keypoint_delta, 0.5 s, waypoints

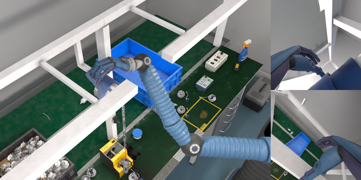R 512 720 1419, 0 100 0, -75 0 66, 116, tips 15 -27 139, 23 111 142, 6 111 142, -11 111 137. L -168 904 911, -77 36 -53, 30 93 20, 44, tips 14 -9 144, 23 -68 142, 6 -68 143, -11 -68 138. Camera 2543, 0 73 68, 100 0 0

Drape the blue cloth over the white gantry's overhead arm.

R501500499500499501500499501 L594509549474441485500447502t500494500i500500500m500499500
